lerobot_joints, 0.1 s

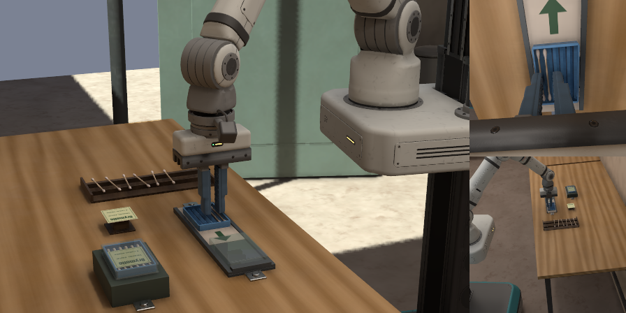R joints -41 44 94 0 43 -58, 497 383 28, -1 0 -100, 99 16 -1, 12. Torso joints 484. Camera 701 1487 487, -20 -93 -32, -98 21 0
{"j1.pos": -41.2, "j2.pos": 43.6, "j3.pos": 93.7, "j4.pos": 0.1, "j5.pos": 43.1, "j6.pos": -58.2, "grip.pos": 11, "t1.pos": 483.9}

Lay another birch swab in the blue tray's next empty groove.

{"j1.pos": -41.0, "j2.pos": 43.3, "j3.pos": 93.9, "j4.pos": 0.1, "j5.pos": 43.2, "j6.pos": -58.3, "grip.pos": 11, "t1.pos": 484.0}
